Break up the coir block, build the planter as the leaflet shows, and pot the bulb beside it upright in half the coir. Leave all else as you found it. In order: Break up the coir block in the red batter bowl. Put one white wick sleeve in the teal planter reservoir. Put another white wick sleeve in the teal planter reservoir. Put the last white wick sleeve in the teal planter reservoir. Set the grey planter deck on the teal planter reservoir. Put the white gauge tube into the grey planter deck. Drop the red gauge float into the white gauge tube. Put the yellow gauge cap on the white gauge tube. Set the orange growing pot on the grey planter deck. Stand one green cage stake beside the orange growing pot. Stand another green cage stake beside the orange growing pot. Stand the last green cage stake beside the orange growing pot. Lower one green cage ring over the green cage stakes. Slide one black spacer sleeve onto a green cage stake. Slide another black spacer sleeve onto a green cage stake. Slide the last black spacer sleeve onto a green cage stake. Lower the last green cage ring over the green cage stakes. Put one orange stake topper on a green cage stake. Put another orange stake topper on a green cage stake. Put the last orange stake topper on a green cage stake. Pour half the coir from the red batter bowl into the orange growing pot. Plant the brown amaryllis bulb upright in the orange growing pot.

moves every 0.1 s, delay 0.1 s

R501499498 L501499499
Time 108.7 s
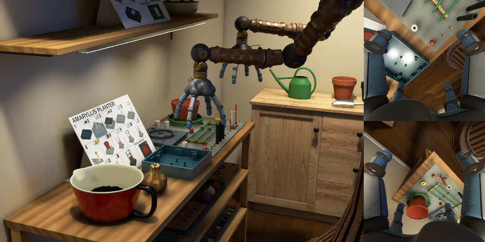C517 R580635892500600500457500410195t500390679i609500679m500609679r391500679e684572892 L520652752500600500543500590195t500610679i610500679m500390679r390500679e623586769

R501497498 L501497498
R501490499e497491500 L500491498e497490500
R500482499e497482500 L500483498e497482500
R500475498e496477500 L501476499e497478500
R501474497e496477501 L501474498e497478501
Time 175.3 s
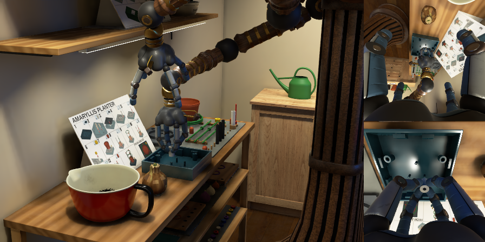C517 R490673717500600500408500462017t500481678i519500678m500518679r483500679e553585799 L482597659508592539418528450195t500610679i610500679m500390679r390500679e560482592

hold
R501507500500500501500
R501514500
R502514500500500501500
R501509501
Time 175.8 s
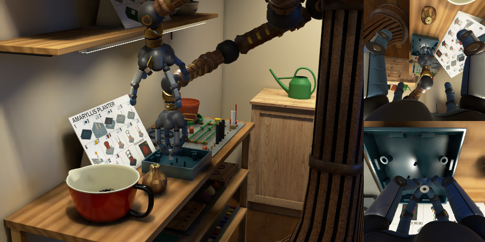C517 R490677717499600500408500462017t500481678i519500678m500518679r483500679e553586798 L482598659508592539418528450195t500610679i610500679m500390679r390500679e560482592

R501507501
R502507501
R502508500
R501509500i473501483r528499482
R501509501
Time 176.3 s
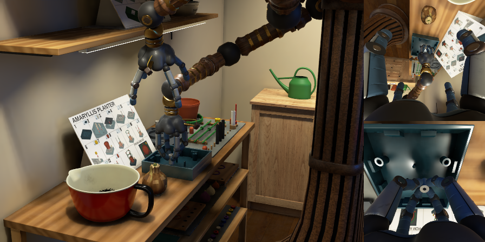C517 R490682717499600500408499462017t500481678i519500678m500518679r483500679e555589797 L482597659508592539418528450195t500610679i610500679m500390679r390500679e560482592

R502509501
R502506500
hold
hold
hold
Rt500510495i486500492m500484491r515500492
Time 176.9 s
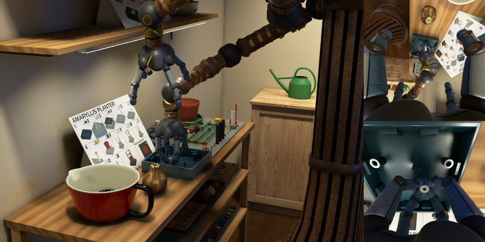C517 R490685717499600500408499462017t500481678i519500678m500518679r483500679e555590795 L482597659508592539418528450195t500610679i610500679m500390679r390500679e560482592

Rt500501500i499500500m500499500r501500500
Rt500499500i501500500m500501500r499500500
Rt500499500i501500500m500501500r499500500
Rt500498499i502500499m500502499r499500499
Rt500498499i502500499m500502499r498500499
Rt500492499i508500500m500509499r491500499
Rt500493500m500508500r491500500
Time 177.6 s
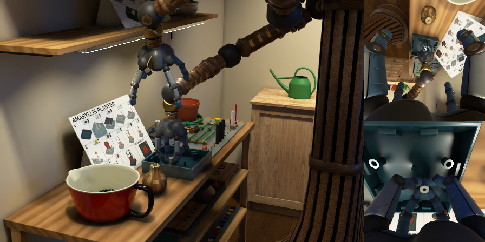C517 R490686717499600500408499462024t500478678i522500678m500521679r480500678e555590795 L482598659508592539418528450195t500610679i610500679m500390679r390500679e560482592

Rt500496501i504500501r494500501
Rm500502501
R501490502t500497500i503500500m500503500r497500500e496493501
R501476503t500497500i503500500m500503500r497500500e494488508
R500469514e495488517
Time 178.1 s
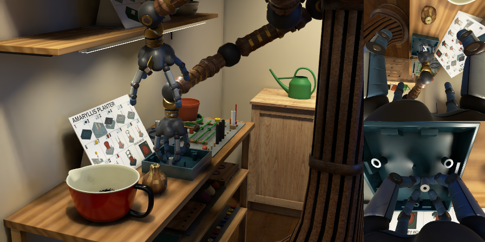C517 R490683717498600500408499462039t500470679i529500679m500529679r471500679e555589796 L482598659508592539418528450195t500610679i610500679m500390679r390500679e560482592

R500472533e500492531
R500477546500501500500e504495540
R499480551e506495541
R499483552500501499500e507495538
R499485552e508495536
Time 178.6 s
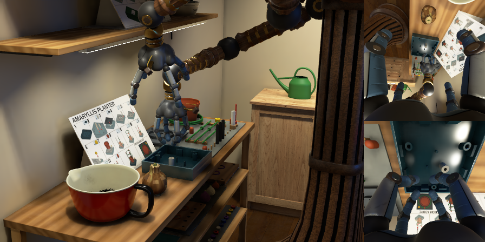C517 R489669738498600500407498463042t500469679i531500679m500531679r469500679e556585816 L482597659508592539418528450195t500610679i610500679m500390679r390500679e560482592

R498489552500501499500e510496534
R497492553500502499500e511496532
R498494554e512496531
R498495554e513497529
R498496554501501500500e513496527
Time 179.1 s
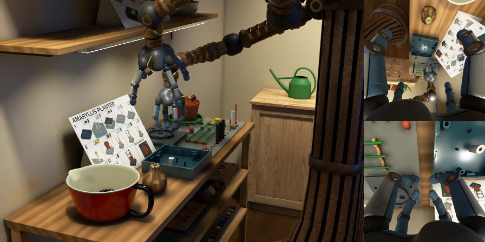C517 R487665764499600499407499464042t500469679i531500679m500531679r469500679e563584837 L482598659508592539418528450195t500610679i610500679m500390679r390500679e560483592

R498497554e513496525
R498497554500501499500e513496523
R498496554e513495522
R497496553500501500500e512494521
R497497553e512494519
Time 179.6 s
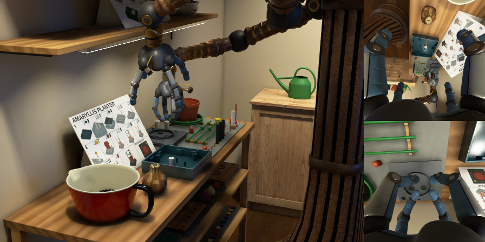C517 R485663797499600499406499466042t500469679i531500679m500531679r469500679e572582853 L482597659508592539418528450195t500610679i610500679m500390679r390500679e560482592

R498498554501501500500e511495516
R498499554501502500500e510495514
R497503553e509496512
R496506552500501500500e507497509
R497510552500501500500e505499506
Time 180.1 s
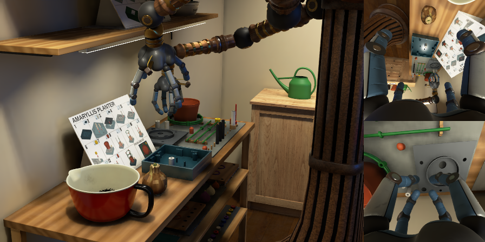C517 R483663824499600500405499468042t500469679i531500679m500531679r469500679e580579863 L482597659508592539418528450195t500610679i610500679m500390679r390500679e560483592

R497512552e503499504
R497517544501501500500
R498522531
R500520517
R501509506
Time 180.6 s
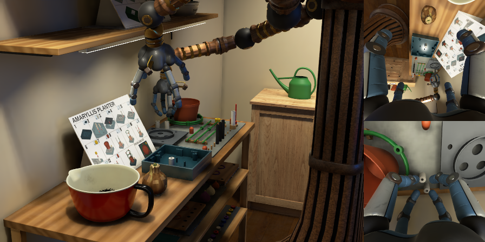C517 R481672849501600500405500469042t500469679i531500679m500531679r469500679e582580865 L482597659508592539418528450195t500610679i610500679m500390679r390500679e560483592

hold
hold
hold
hold
R502509500
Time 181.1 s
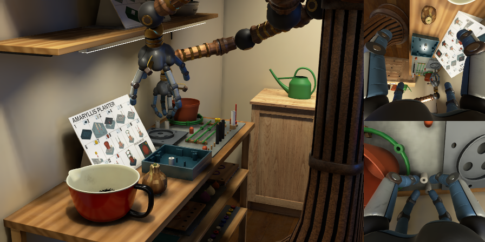C517 R481675850500600500405500469042t500469679i531500679m500531679r469500679e582581864 L482597659508592539418528450195t500610679i610500679m500390679r390500679e560483592

R502519500
R503521500
R503517500
R502513500
R502509500
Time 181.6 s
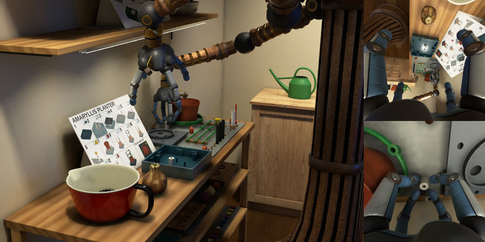C517 R481683850500600500405500469042t500469679i531500679m500531679r469500679e581585861 L482598659508592539418528450195t500610679i610500679m500390679r390500679e560483592

R502505500
hold
hold
Rt500503500i497500500m500497500r503500500
Rt500505500i495500500m500495500r505500500
Rt500505500m500495500r506500500
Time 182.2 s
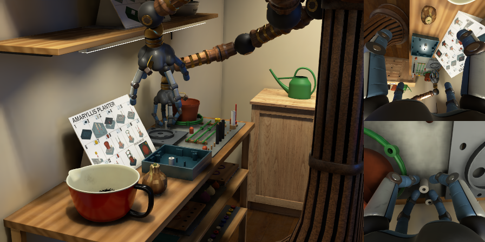C517 R481686850500600500405500469039t500471679i530500679m500530679r470500679e581586860 L482597659508592539418528450195t500610679i610500679m500390679r390500679e560483592

Rt500505500i495500500m500495500r506500500
Rt500505500i495500500m500495500r506500500
Rt500505500i495500500m500495500r506500500
Rt500505500i495500500m500494500r506500500
Rt500505500i495500500m500494500r506500500
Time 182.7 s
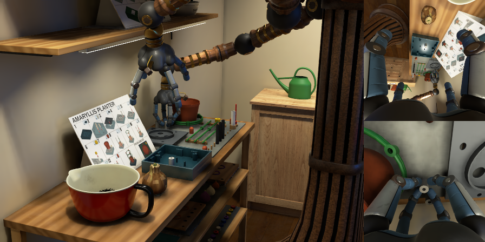C517 R481686850500600500405500469024t500479679i523500679m500522679r479500680e581586860 L482597659508592539418528450195t500610679i610500679m500390679r390500679e560483592

Rt500505500i494500500m500494500r506500500
Rt500504498i494500497m500494497r507500496
Rt500511493i483500490m500483489r518500489
Rt500518488i474500482m500473482r527500481
Rt500519488i472500481m500471481r529500480
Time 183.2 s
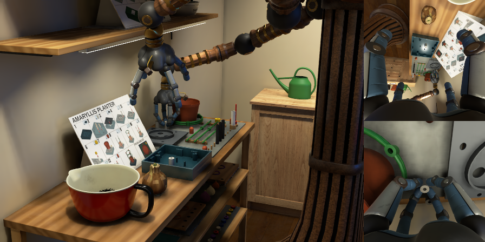C517 R481686850500600500405500469018t500481679i520500679m500519679r482500680e581586860 L482597659508592539418528450195t500610679i610500679m500390679r390500679e560483592

Rm500472482
R501496500e498495500
R502485496e500491505
R503473489
R505473473499500500500
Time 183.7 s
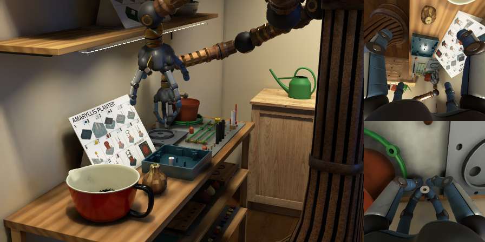C517 R481682849500600501405500469017t500482678i519500678m500519679r483500679e581584862 L482597659508592539418528450195t500610679i610500679m500390679r390500679e560483592

R506477459499499500500
R507482452e494498495
R507483451500499500500e491497493
R507486451e490499491
R507489450499499499500e488501487
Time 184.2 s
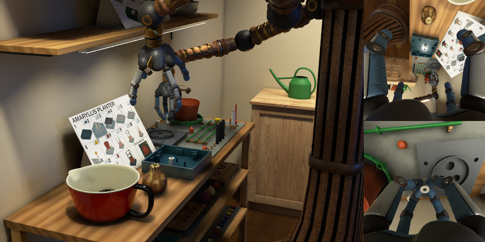C517 R484671825499600500405499468017t500482678i519500678m500519679r483500679e581582863 L482598659508592539418528450195t500610679i610500679m500390679r390500679e560483592

R508492450e487502484
R508493449499499500500e486502483
R508494449500498500500
R508495449
R507495449
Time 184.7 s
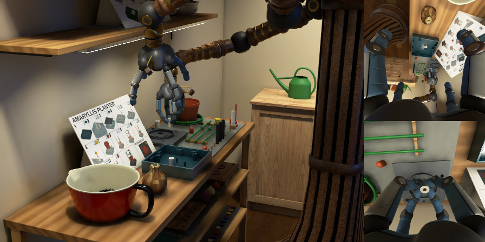C517 R487667797500600500406500466017t500482678i519500678m500519679r483500679e575583855 L482597659508592539418528450195t500610679i610500679m500390679r390500679e560483592

R507494449499499500500e483501476
R507494449e482499475
R507495450500499500500e483500473
R508496449500498500500e483501470
R508497449e484501469
